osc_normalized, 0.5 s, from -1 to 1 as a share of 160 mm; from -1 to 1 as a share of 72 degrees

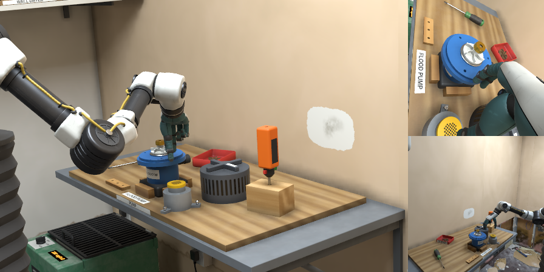R 472 -371 168, 0 1 -100, 88 47 0, 79, tips 15 0 125, 24 94 125, 6 93 125, -10 40 66, -22 39 60. Base. Camera -1112 -1277 640, 87 44 -23, 43 -90 -7

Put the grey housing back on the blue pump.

[-0.147, -0.142, -0.186, -0.003, 0.002, -0.065, -0.94, -0.001, -0.031, 0.000, 0.001, 0.028, 0.000, 0.000, 0.029, 0.000, 0.000, 0.000, 0.000, 0.000, 0.000, 0.000, 0.000, 0.000, 0.000]
